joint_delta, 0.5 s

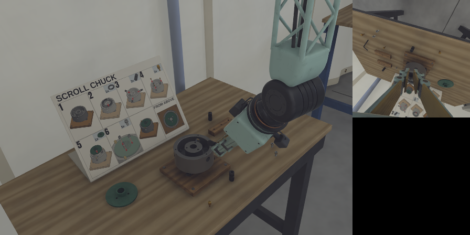R joints 35 37 142 66 -39 -19, 388 -483 1011, -11 -62 -77, 98 7 -19, 14. Torso joints 223. Camera 922 -4 1597, -52 -65 -56, -75 66 -8

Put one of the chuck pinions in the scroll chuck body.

R416608467603395506495
